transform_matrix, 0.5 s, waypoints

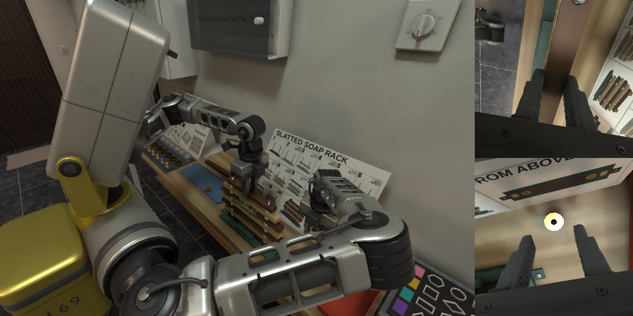R 506 -197 849, 0 0 -100, 1 -100 0, 44. L 407 -10 963, 0 0 -100, 100 3 0, 23. Base. Camera 22 -416 1425, 55 66 -52, 76 -65 -1
right matrix: 1.000 0.011 0.004 0.506 0.011 -1.000 0.000 -0.197 0.004 0.001 -1.000 0.849; gripper: 0.044
left matrix: -0.027 1.000 -0.004 0.407 1.000 0.027 -0.001 -0.010 -0.001 -0.004 -1.000 0.963; gripper: 0.023
base: 0.000 0.000 0.000

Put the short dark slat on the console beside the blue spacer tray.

right matrix: 1.000 0.011 0.004 0.506 0.011 -1.000 -0.001 -0.197 0.004 0.001 -1.000 0.849
left matrix: -0.026 1.000 -0.002 0.407 1.000 0.026 -0.002 -0.010 -0.002 -0.002 -1.000 0.993; gripper: 0.017
